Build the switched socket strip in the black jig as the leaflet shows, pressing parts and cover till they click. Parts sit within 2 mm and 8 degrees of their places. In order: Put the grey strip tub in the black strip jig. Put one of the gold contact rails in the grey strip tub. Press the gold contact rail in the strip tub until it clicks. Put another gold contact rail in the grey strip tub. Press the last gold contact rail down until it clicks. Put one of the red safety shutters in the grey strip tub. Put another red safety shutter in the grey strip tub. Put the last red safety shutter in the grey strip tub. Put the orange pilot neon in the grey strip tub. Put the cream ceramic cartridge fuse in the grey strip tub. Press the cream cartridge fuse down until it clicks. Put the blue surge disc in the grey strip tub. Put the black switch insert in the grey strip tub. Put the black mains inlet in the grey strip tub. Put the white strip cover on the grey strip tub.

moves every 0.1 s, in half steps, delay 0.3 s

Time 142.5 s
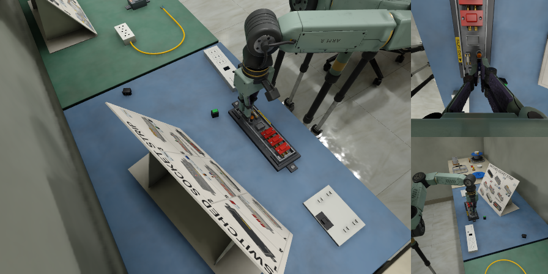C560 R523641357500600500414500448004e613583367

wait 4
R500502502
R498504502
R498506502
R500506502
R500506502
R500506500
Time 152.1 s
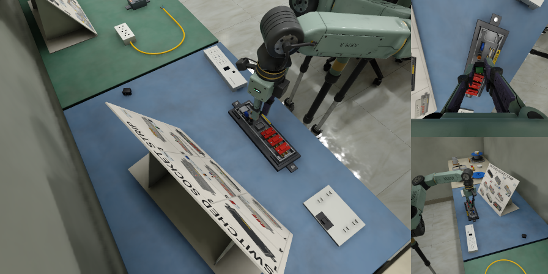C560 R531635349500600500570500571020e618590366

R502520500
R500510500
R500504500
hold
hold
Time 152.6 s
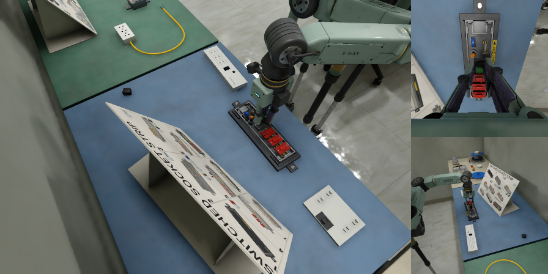C560 R533640348500600500585500553020e620593367

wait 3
R500502498
R500504498
R500506498
R500506500
R500506500
R500506500
R500506500
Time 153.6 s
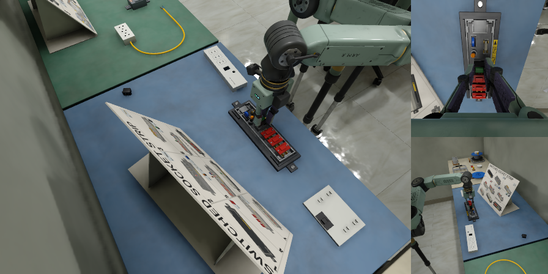C560 R533641348500600500585500553020e620593367

R500506500
hold
hold
R500504500
R500504500
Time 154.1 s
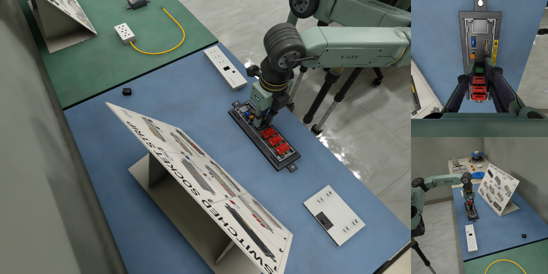C560 R533642348500600500585500553020e621594367

R500504500
R500506500
R500508500
hold
R500506500
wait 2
R498506500
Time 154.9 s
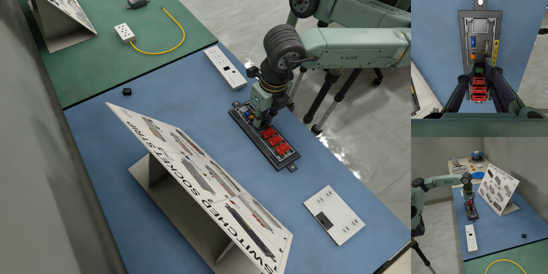C560 R533643348500600500585500553020e621595367

R500506502
R502506502
R502508500
hold
R502506498
R502506498500500500500
R500506498
R498506496
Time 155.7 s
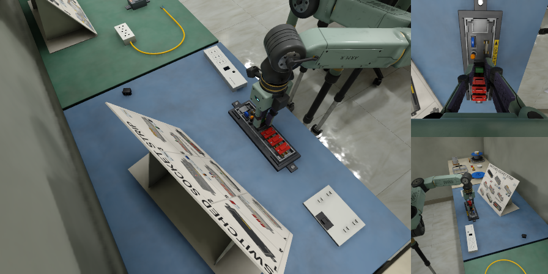C560 R533643348500600500585500553020e621595367

hold
R496508500
hold
R496506502
hold
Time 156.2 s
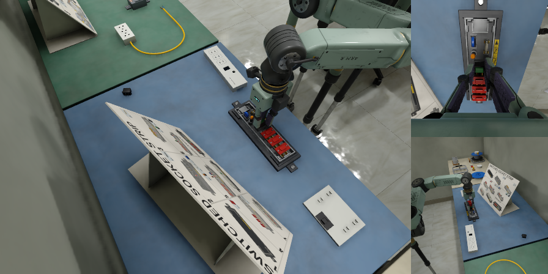C560 R533643348500600500585500553020e621595367

R496506504
R496506506
R498506506
R500506506
hold
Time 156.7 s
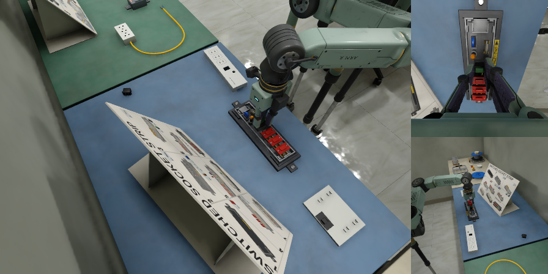C560 R533643348500600499585500553020e620594367

R502508508
R504506506
hold
R502508504
R502508502
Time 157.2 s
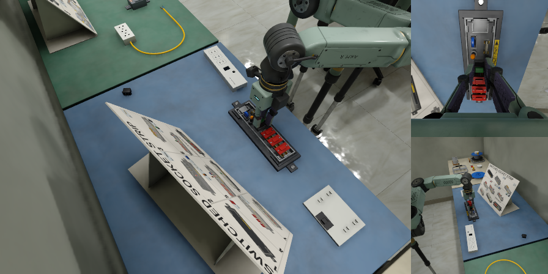C560 R533643348500600498585501553020e621594367

R504506500
R502506498
hold
R500508496
R500506494
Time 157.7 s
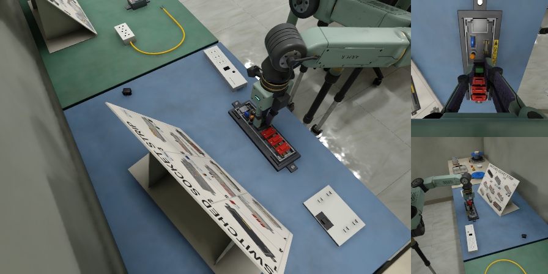C560 R533643348499600499585501553020e622595367

R500506492
R498508494
R496506496
R494506496
hold
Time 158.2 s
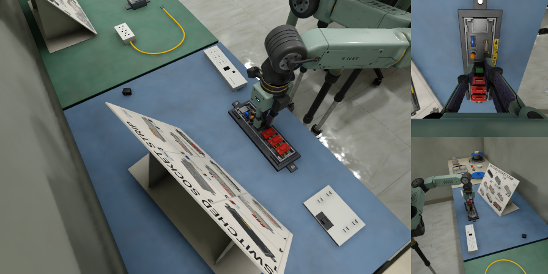C560 R533643348499600500585500553020e621595367

R494508498
R492506500
R490506500
R490506502
R490506504
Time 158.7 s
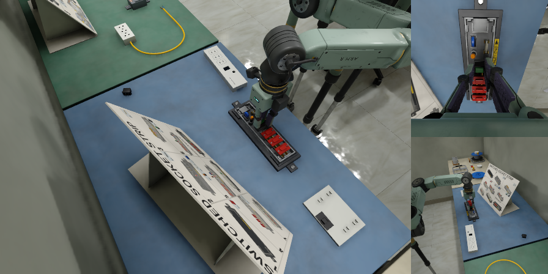C560 R533643348500600500585500553020e620595367

R492506504500502504500
R496506502
R500506502
R502508502502502502500
R504506502
